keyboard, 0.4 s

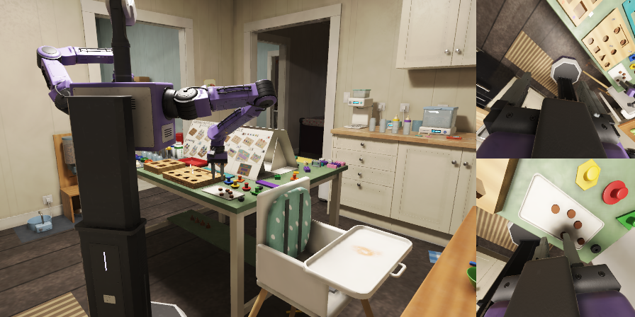R -99 414 1409, 0 100 1, 100 0 0, 30. L -600 43 1644, 0 100 0, 98 0 -18, 94. Base. Camera 504, 0 22 97, 100 0 0

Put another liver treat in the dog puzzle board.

R> d6 f13 s12
